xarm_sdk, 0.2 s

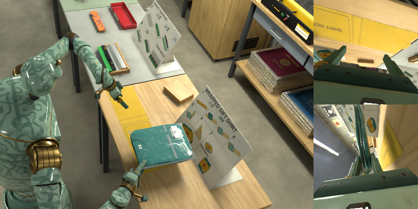R 499 -255 110, 77 63 0, 0 0 -100, 30. L 532 152 132, 50 -1 -86, 1 100 -1, 110. Base. Camera 107 -1027 1409, 33 61 -72, 92 -38 10
right.set_servo_cartesian([498.5, -254.7, 110.5, -89.9, 0.2, -50.7])
right.set_gripper_position(229)
left.set_servo_cartesian([531.9, 151.9, 132.4, -179.3, 30.3, 180.0])
left.set_gripper_position(850)
base.move(0.0, 0.0, 0.0)

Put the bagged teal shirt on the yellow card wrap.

right.set_servo_cartesian([498.5, -253.5, 111.4, -89.5, 0.1, -50.7])
right.set_gripper_position(154)
left.set_servo_cartesian([531.7, 152.6, 132.4, -179.2, 30.3, 180.0])
base.move(-2.5, -32.6, 0.0)
